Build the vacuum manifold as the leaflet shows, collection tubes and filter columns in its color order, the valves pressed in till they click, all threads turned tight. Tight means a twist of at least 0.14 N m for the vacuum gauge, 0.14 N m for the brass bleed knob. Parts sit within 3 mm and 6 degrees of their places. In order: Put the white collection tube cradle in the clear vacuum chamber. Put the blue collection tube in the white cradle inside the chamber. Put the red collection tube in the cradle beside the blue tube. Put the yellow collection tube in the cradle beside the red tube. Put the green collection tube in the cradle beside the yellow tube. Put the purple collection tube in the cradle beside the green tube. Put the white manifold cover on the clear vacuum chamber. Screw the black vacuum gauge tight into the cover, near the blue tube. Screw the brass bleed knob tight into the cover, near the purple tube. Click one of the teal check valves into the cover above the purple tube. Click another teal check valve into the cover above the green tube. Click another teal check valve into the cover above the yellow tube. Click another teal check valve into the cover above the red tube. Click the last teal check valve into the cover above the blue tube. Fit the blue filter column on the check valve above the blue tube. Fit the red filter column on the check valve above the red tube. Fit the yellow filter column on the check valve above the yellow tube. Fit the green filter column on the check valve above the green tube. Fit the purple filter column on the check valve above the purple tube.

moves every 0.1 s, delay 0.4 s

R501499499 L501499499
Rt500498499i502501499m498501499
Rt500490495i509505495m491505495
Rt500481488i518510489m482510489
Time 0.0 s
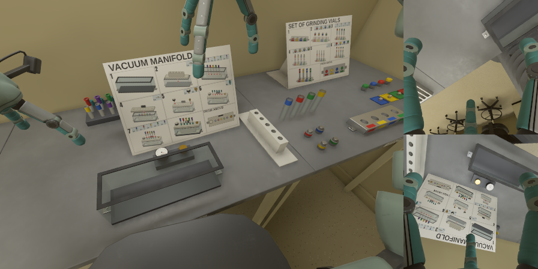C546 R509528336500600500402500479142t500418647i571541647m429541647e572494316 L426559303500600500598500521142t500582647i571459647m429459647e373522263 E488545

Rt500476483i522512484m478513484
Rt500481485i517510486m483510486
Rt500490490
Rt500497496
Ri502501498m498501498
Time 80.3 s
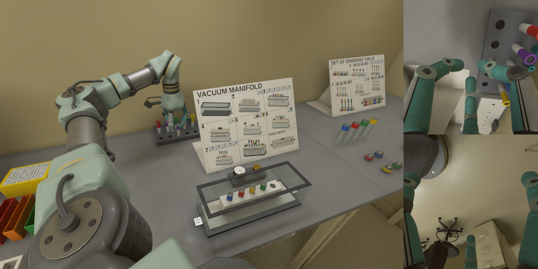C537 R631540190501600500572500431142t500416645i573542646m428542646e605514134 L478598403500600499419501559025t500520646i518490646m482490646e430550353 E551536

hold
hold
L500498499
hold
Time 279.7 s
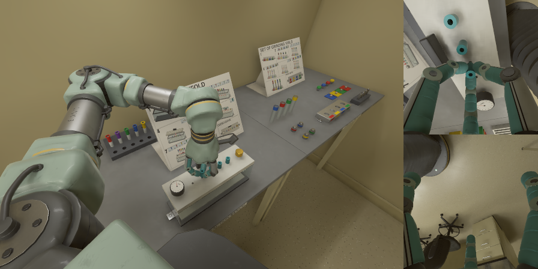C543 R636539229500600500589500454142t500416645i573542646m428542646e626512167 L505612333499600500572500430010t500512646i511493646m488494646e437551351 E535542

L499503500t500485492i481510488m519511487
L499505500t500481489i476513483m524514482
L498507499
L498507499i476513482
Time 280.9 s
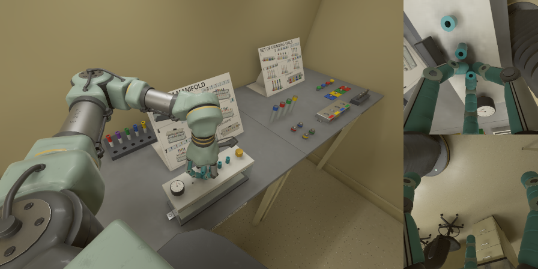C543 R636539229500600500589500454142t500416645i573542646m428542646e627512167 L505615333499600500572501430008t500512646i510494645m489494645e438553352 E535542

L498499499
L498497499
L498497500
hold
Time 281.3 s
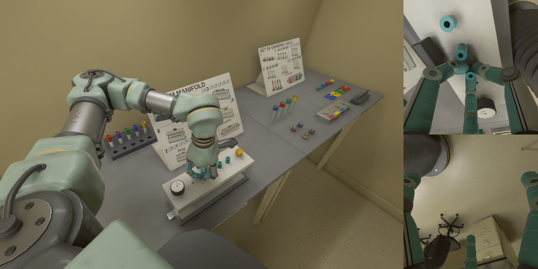C543 R637539229500600500589500454142t500416645i573542646m428542646e627512168 L505616333499600500572501430008t500511646i510493645m489494645e438553352 E535542

L499497499
L499498499
Li476514482
hold
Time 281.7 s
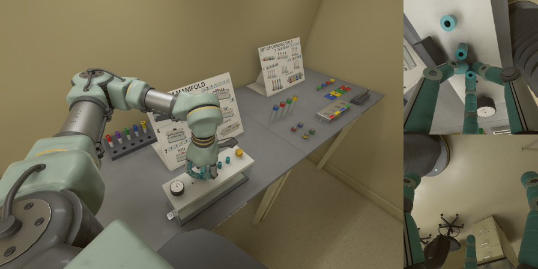C543 R636539229500600500589500454142t500416645i573542646m428542646e626512167 L505615333499600500572501430008t500512646i511494645m489494645e438552351 E535542

hold
Lt500490495i487507492m512507493
Lt500501500i499500500m501500500
Lt500502500i501499500m499499500
Lt500503500i502499500m498499500
Li502499499m498499499
hold
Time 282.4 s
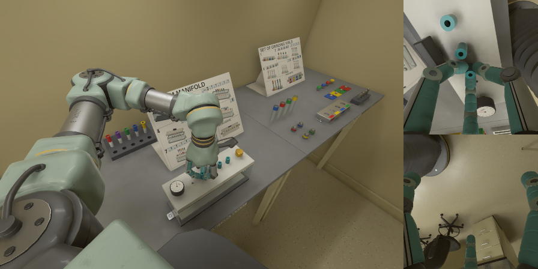C543 R636539229500600500589500454142t500416645i573542646m428542646e626512167 L505615332499600500572501430009t500512646i511493646m489493645e438552351 E535542

hold
Lt500502500i501499501m499500501
Lt500503500i502499501m499500501
Lm498499501
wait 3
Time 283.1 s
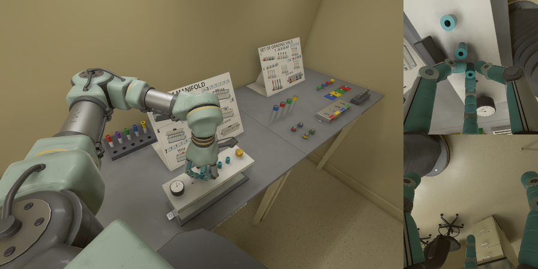C543 R636539229500600500589500454142t500416645i573542646m428542646e626512167 L505615333499600500572501430016t500516646i514492645m486492645e438552352 E535542

L499485499
L496473501500498500500
L482469506500488500500
L465477512500475500500
L449490518500465500500
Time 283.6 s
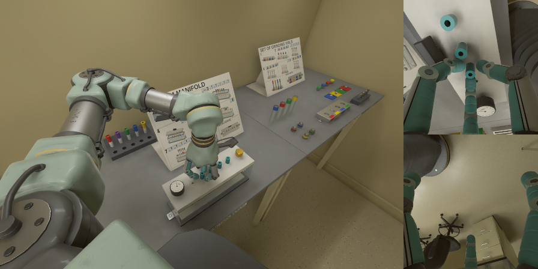C543 R636539229500600500589500454142t500416645i573542646m428542646e626512167 L505614332499600500572501430020t500518646i516491646m484491646e438552352 E535542

L441501521500460500500
L438508522500458500500
L439509522500457500500
L440509523500457500500
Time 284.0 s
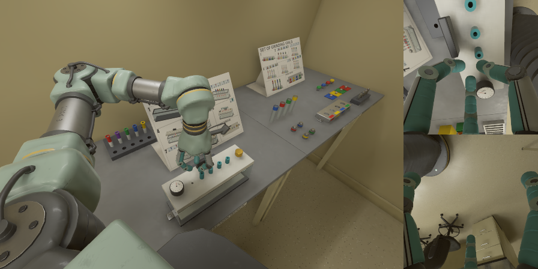C543 R636539229500600500589500454142t500416645i573542646m428542646e626512167 L497605335499600500583501445020t500518646i516491646m484491646e431548350 E535542

L441508524501457500500
L442508526501456501500
L443508528501456501500
L444509531501456500500
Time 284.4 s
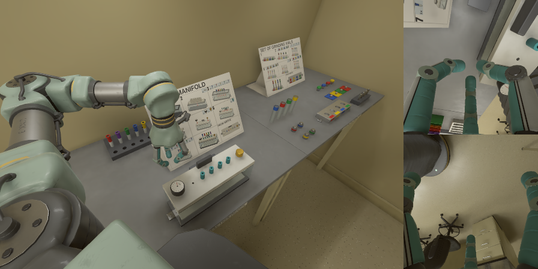C543 R636539229500600500589500454142t500416645i573542646m428542646e627512167 L477608343500600499600500493020t500518646i516491646m484491646e410550338 E535542

L445509532501457500500
L446509534501457500500
L447509535501457501500
L448509536501457501500
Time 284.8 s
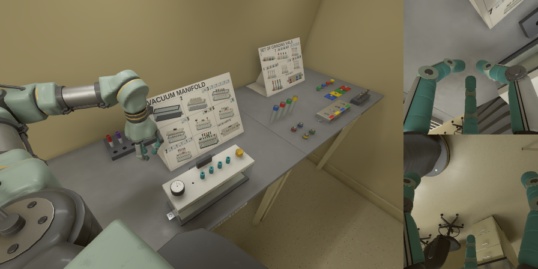C543 R636539229500600500589500454142t500416645i573542646m428542646e627512167 L456611353500600499589500546020t500518646i516491646m484491646e394550325 E535542

L449508537501457501500
L450508538500457500500
L450508539500457500500
L451508540501457500500
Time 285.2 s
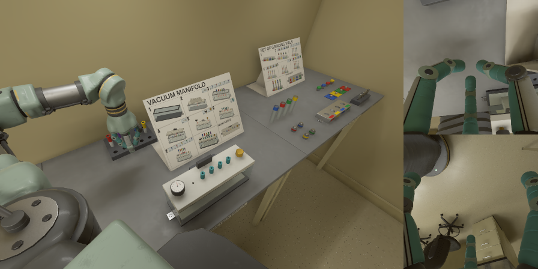C543 R637539229500600500589500454142t500416645i573542646m428542646e627512167 L437615366500600500553500585020t500518646i516491646m484491646e388550317 E535542

L452508540501457501500
L453508540501457501500
L455508540501459501500
Re500499501 L461506534501465501500e526505529
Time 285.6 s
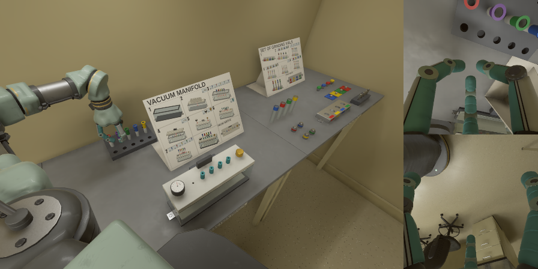C543 R637539229500600500589500454142t500416645i573542646m428542646e627512167 L420618380501600499502501600020t500518646i516491646m484491646e388550317 E535542

L471505526500473501500
L483500516501484501500
L493499506
hold
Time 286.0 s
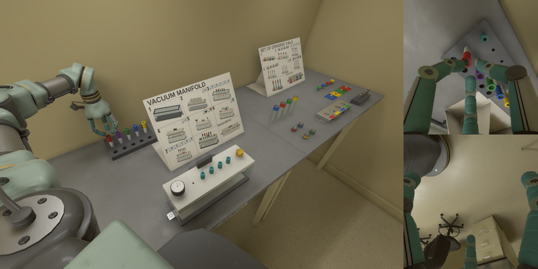C543 R637539229501600500589500454142t500416645i573542646m428542646e627512167 L403622395501600500452501588020t500518646i516491646m484491646e394552324 E535542

hold
L500498499500500500500
hold
hold
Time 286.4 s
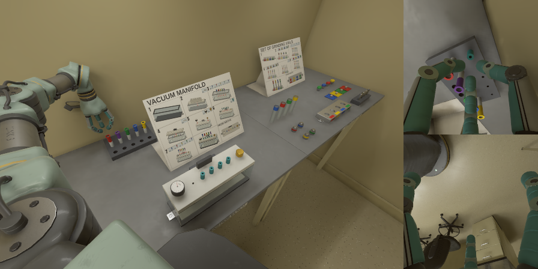C543 R636539229501600500589500454142t500416645i573542646m428542646e627512166 L397623400500600500436500577020t500518646i516491646m484491646e401553331 E535542

hold
hold
hold
L500498498
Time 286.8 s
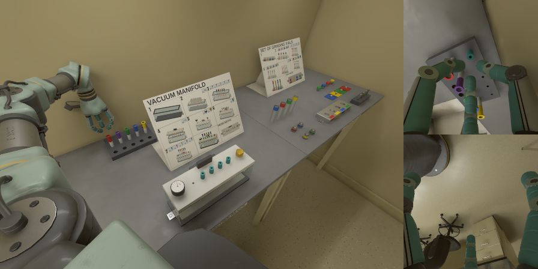C543 R637539229501600500589500454142t500416645i573542646m428542646e627512167 L397623401500600500436500577020t500518646i516491646m484491646e401553331 E535542

L500499498
L501503498
L501508498
L502516498
L501521498
L500525498
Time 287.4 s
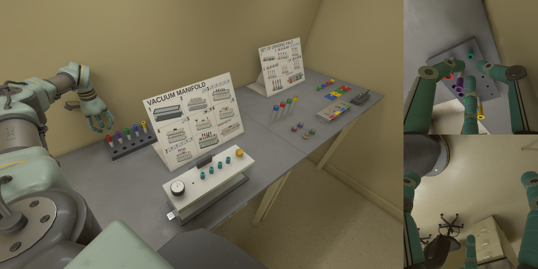C543 R636539229501600500589500454142t500416645i573542646m428542646e627512167 L397623400500600500436500577020t500518646i516491646m484491646e401553331 E535542

L500525499
L501521499
L500515499
L500507498
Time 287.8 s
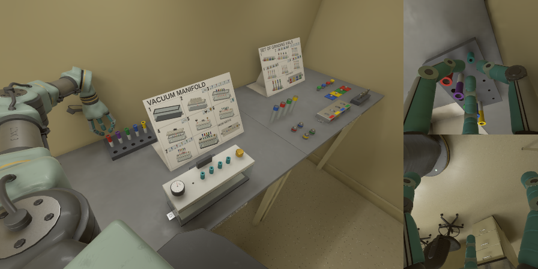C543 R637539229501600500589500454142t500416645i573542646m428542646e627512167 L397629400500600500436500577020t500518646i516491646m484491646e402554332 E535542

L500502498
hold
Lt500497500i497502500m503502500
Lt500496500i496502500
